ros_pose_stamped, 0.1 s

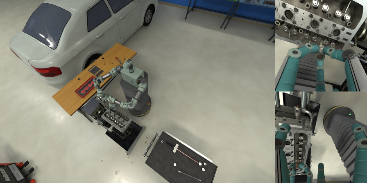R 466 -153 1025, -13 8 -99, -96 24 14, 142, tips 0 -82 146, 71 41 147, -71 41 147. L 522 -6 1003, 18 0 -98, 76 -64 14, 17, tips 0 14 145, 17 -4 145, -14 -11 145. Base. Camera 744 726 2515, -36 -34 -87, -57 82 -9
right_pose: {position: {x: 0.4662, y: -0.1527, z: 1.0251}, orientation: {x: 0.611, y: -0.788, z: -0.071, w: 0.026}}
right_gripper: {position: 0.1421}
right_thumb: {thumb_x: 0.0000, thumb_y: -0.0820, thumb_z: 0.1465}
right_index: {index_x: 0.0710, index_y: 0.0407, index_z: 0.1469}
right_middle: {middle_x: -0.0714, middle_y: 0.0407, middle_z: 0.1469}
left_pose: {position: {x: 0.5217, y: -0.0057, z: 1.0034}, orientation: {x: 0.901, y: 0.426, z: 0.080, w: 0.037}}
left_gripper: {position: 0.0165}
left_thumb: {thumb_x: 0.0000, thumb_y: 0.0141, thumb_z: 0.1449}
left_index: {index_x: 0.0166, index_y: -0.0043, index_z: 0.1452}
left_middle: {middle_x: -0.0136, middle_y: -0.0112, middle_z: 0.1448}
base: {forward: 0.0000, left: 0.0000, turn_left: 0.000}

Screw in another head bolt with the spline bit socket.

right_pose: {position: {x: 0.4667, y: -0.1524, z: 1.0248}, orientation: {x: 0.612, y: -0.788, z: -0.071, w: 0.026}}
right_thumb: {thumb_x: 0.0000, thumb_y: -0.0820, thumb_z: 0.1471}
right_index: {index_x: 0.0705, index_y: 0.0406, index_z: 0.1469}
right_middle: {middle_x: -0.0717, middle_y: 0.0411, middle_z: 0.1462}
left_pose: {position: {x: 0.5204, y: -0.0059, z: 1.0140}, orientation: {x: 0.817, y: 0.570, z: 0.073, w: 0.050}}
left_gripper: {position: 0.0016}
left_thumb: {thumb_x: 0.0000, thumb_y: 0.0011, thumb_z: 0.1379}
left_index: {index_x: -0.0074, index_y: -0.0012, index_z: 0.1332}
left_middle: {middle_x: 0.0074, middle_y: 0.0048, middle_z: 0.1298}
base: {forward: 0.0000, left: -0.0001, turn_left: 0.000}
